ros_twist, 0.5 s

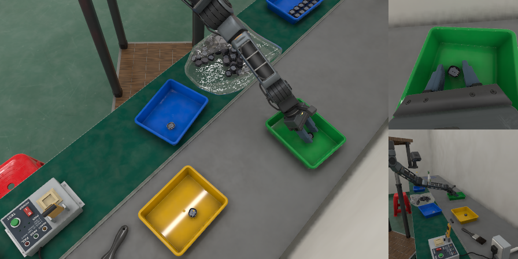R 727 652 25, 41 63 -66, 84 -55 0, 43. Camera 1264 204 1052, -48 1 -88, 2 100 0

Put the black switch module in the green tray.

twist: {linear: {x: -0.030, y: -0.043, z: 0.141}, angular: {x: 0.00, y: 0.01, z: 0.00}}
gripper: {position: 0.083}
